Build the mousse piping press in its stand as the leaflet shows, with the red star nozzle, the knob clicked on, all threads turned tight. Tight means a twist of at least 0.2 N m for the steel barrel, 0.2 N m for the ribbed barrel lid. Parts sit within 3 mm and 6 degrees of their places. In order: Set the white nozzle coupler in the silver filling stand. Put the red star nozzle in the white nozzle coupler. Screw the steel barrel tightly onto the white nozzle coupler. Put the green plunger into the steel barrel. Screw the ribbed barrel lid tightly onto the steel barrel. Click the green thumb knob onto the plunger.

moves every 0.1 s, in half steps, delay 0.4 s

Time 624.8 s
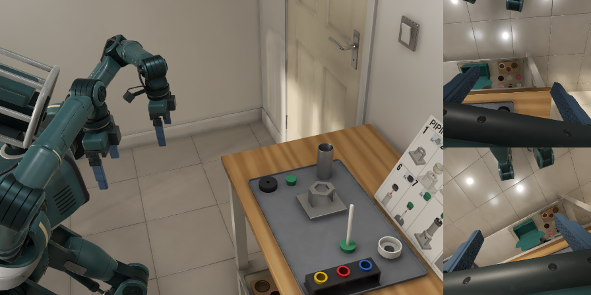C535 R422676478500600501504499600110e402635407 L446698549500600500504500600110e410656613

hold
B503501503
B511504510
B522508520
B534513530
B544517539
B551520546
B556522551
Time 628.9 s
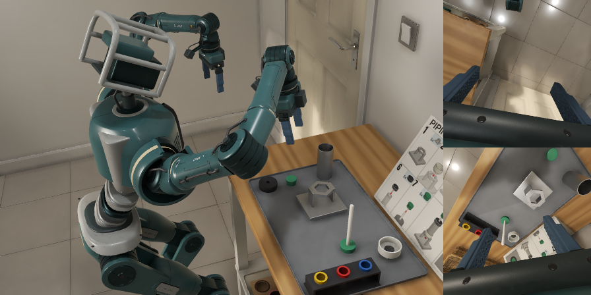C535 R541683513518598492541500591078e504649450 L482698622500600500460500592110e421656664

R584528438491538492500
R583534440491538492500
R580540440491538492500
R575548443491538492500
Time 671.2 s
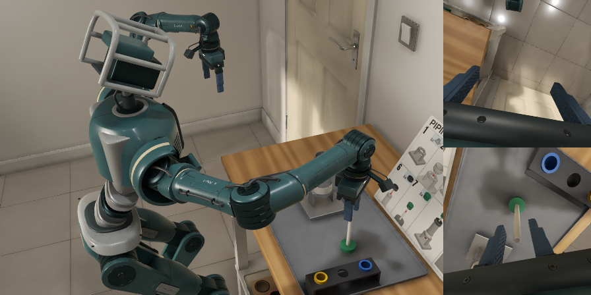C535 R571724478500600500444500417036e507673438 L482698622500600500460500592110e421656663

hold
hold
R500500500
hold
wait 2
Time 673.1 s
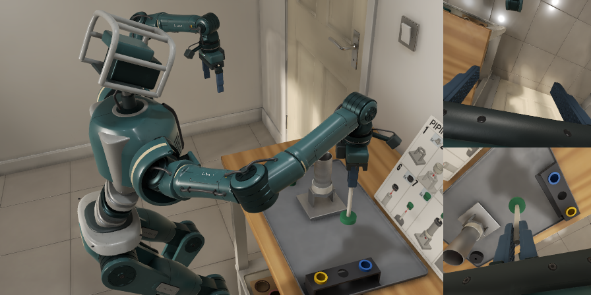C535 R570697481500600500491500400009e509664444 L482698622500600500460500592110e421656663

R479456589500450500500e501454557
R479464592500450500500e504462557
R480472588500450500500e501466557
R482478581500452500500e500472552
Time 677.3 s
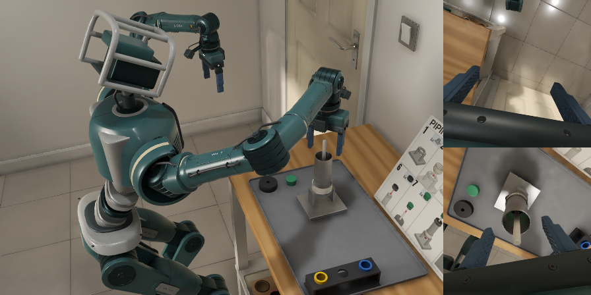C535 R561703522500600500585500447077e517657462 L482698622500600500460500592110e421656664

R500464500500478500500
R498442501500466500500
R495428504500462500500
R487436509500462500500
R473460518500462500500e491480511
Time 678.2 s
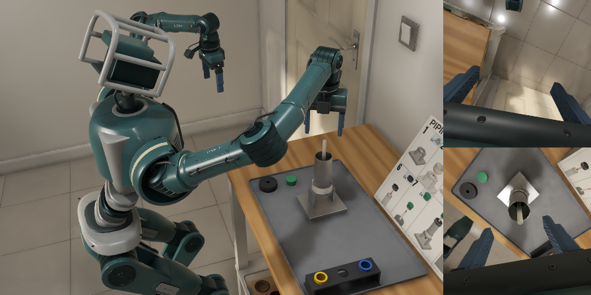C535 R559689524500600500597500475077e516653465 L482698622500600500460500592110e421656664

R436574545500464500500
R437578543501462502500
R440582541501462502500e515516514
R444586540500462500500e515514521
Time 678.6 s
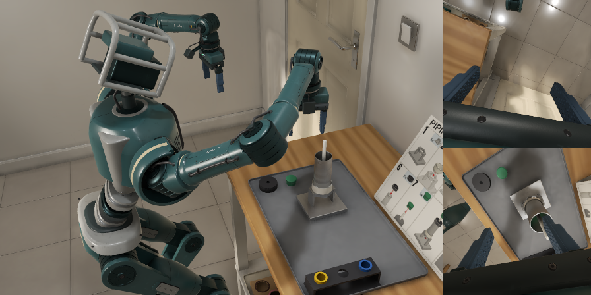C535 R547695532500600499600500503077e516653465 L482698622500600500460500592110e421656663

R449590536500464500500e519520526
R455594533500462500500e523528527
R464596526500462500500e523532527
R470598520500462503500e523536530
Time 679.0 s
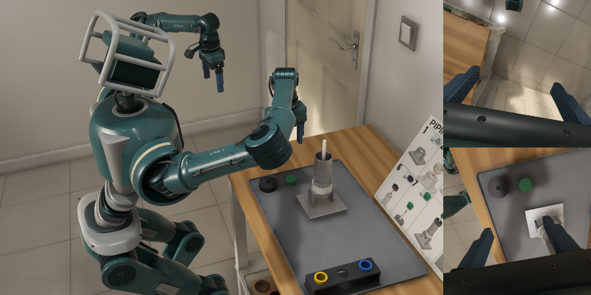C535 R534712541500600500595500531077e519656467 L482698622500600500460500592110e421656663

R480590514500464503500
R490576506500462500500
R497550503502470499500
R498522501
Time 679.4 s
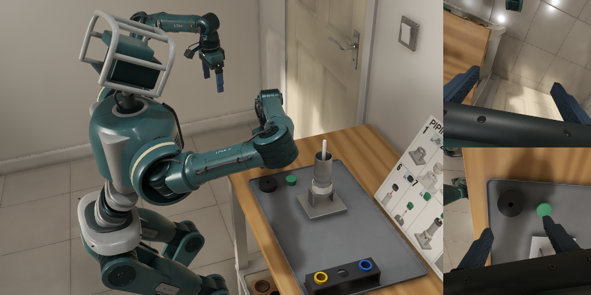C535 R524731547501600500583500556077e523662473 L482698622500600500460500592110e421656663

R500504500
R500498500500500500500
hold
R500500500
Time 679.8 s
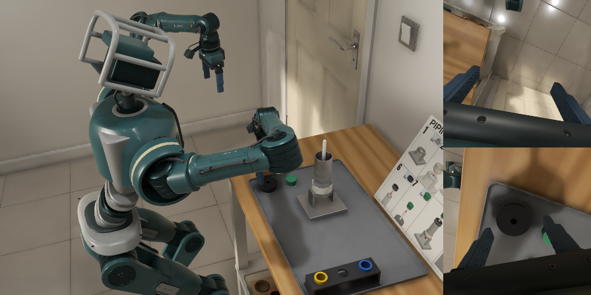C535 R522745549500600500568500574077e527669477 L482698622500600500460500592110e421656663

R499510498
R495530494500498500500
R493542492
R496540495
R500526500
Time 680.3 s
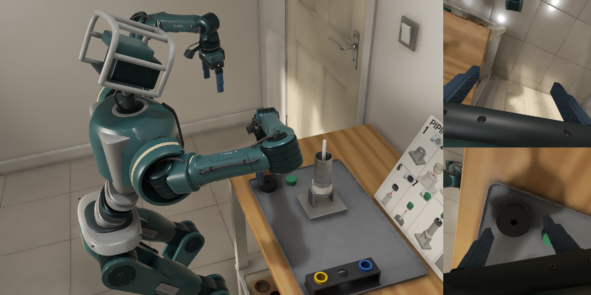C535 R522745549500600500568500574077e527669477 L482698622500600500460500592110e421656664

R500512500
hold
R500500500
hold
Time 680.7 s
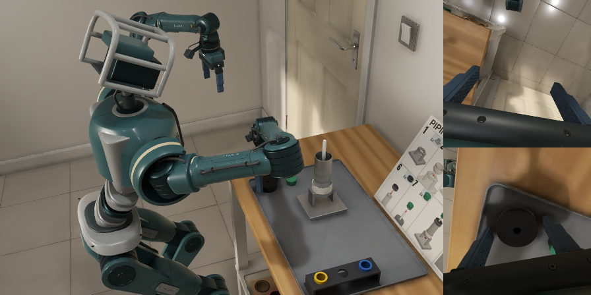C535 R521753548500600500567500574077e528672477 L482698622500600500460500592110e421656664

hold
R500500500500500500476
hold
hold
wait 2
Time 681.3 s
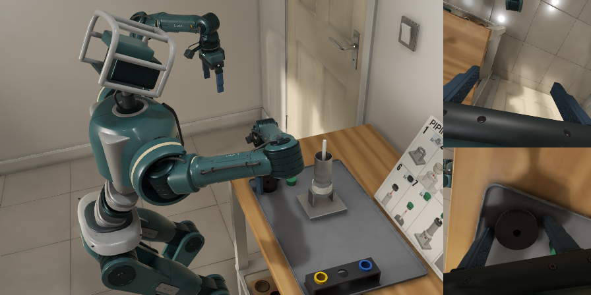C535 R521754548500600500567500574077e528673477 L482698622500600500460500592110e421656664

hold
R500496500500498500494
R500472500500488500500
R502444499498478501500e489468491
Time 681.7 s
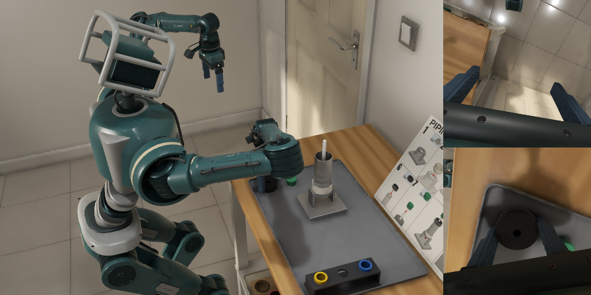C535 R521754548500600500567500574058e528673477 L482698622500600500460500592110e421656663

R505416496498470501500
R509400495498464501500
R515392490501460502500
R522392486501460502500
R531392478498462501500
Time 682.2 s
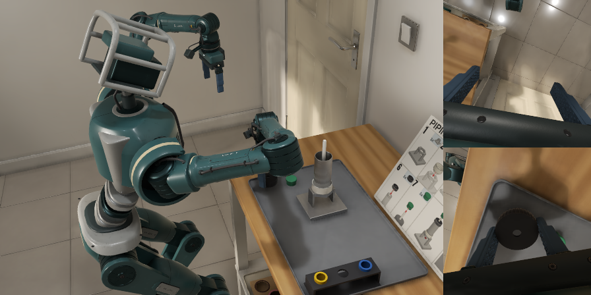C535 R521746547500600500558500581058e527670476 L482698622500600500460500592110e421656663

R540398473498462501500e482474479
R549404468498460501500e482476479
R555412463500460500500
R564418458500462500500
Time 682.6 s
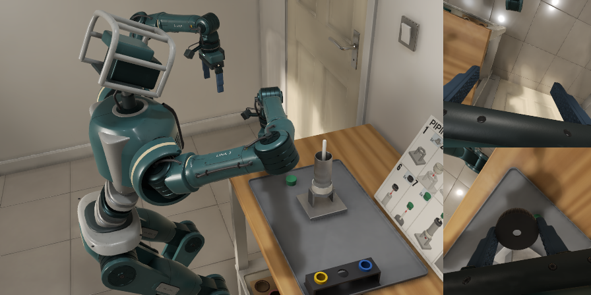C535 R525723545500600501533499594058e523664470 L482698622500600500460500592110e421656663

R570424456500462500500
R573428453500460500500
R572434452500460500500e491480502
R567448456500462500500e490474506
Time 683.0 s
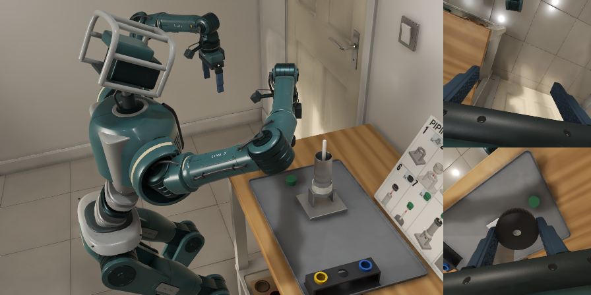C535 R537704538500600500505500600058e520659466 L482698622500600500460500592110e421656663

R560464462499462498500e495484510
R545494472499460498500e502502506
R530518482499462498500
R516520491499478498500
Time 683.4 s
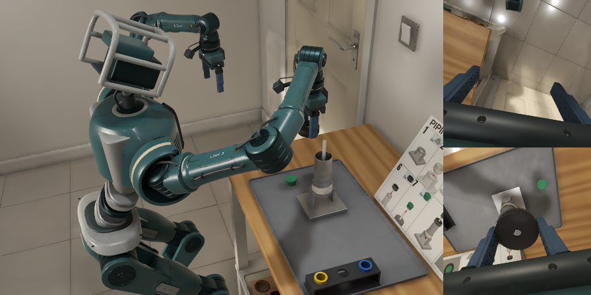C535 R552689528499600501477499597058e519658465 L482698622500600500460500592110e421656664

R504506499500492500500
hold
hold
R500522500
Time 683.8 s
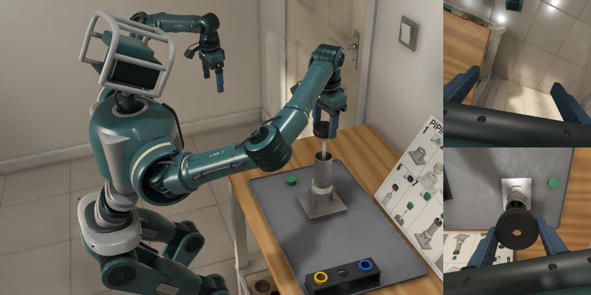C535 R561689522500600500452500588058e518657466 L482698622500600500460500592110e421656663

R500540500
R502544499
R500534500
R499524498
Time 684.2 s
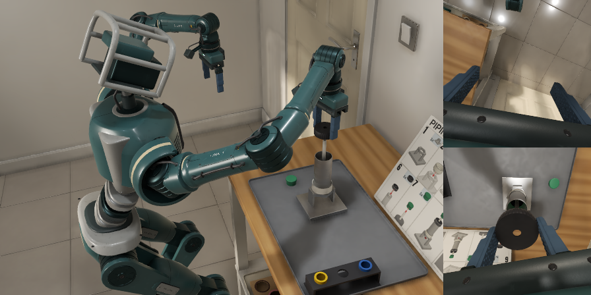C535 R561689523500600500451500587058e519657466 L482698622500600500460500592110e421656663

R500520500
R500530500
R500544500
R502542499
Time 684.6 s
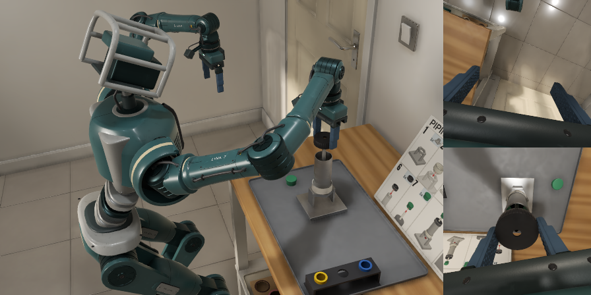C535 R561697522500600500451500587058e520661463 L482698622500600500460500592110e421656663

R500532500
R500524500
R500520500
R500512500
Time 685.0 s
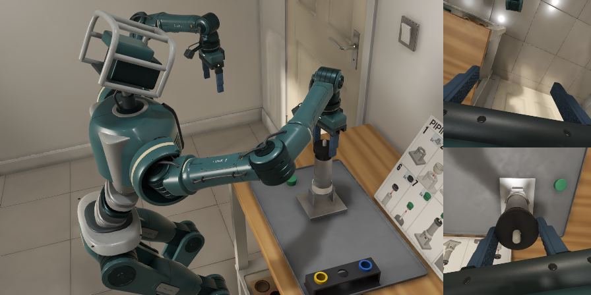C535 R561704522500600500451500587058e520664462 L482698622500600500460500592110e421656663

hold
R501506502500500500500
hold
R503506500500508500500
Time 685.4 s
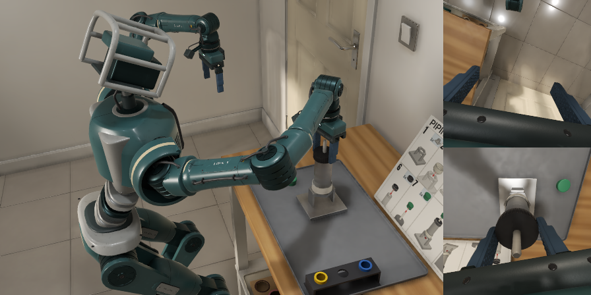C535 R561709522500600500451500587058e521666460 L482698622500600500460500592110e421656663

R502506499500544500500e497490500
R502506499500586500500
R502506499499608498500
R503506500499614498500
R503506500499614498500e494488502
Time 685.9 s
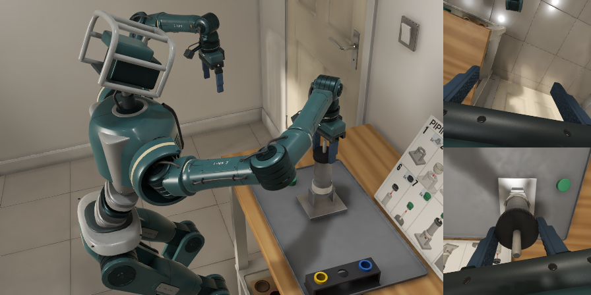C535 R560709522500600500453500588058e521666460 L482698622500600500460500592110e421656663

R502506499499614498500
R502506499499614498500
R502504499502614499500e496490498
R503504500502614499500
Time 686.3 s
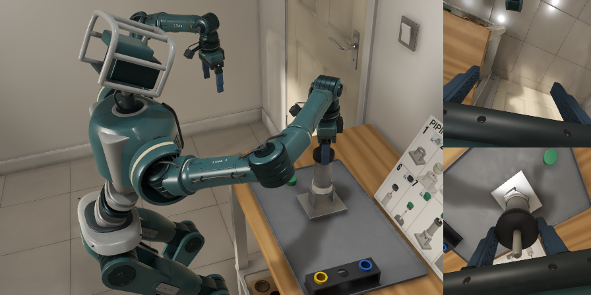C535 R560709522500600500520500598058e520664460 L482698622500600500460500592110e421656664

R501504502499614498500
R501504502499614498500e493486501
R503504500500614497500
R503504500500614497500
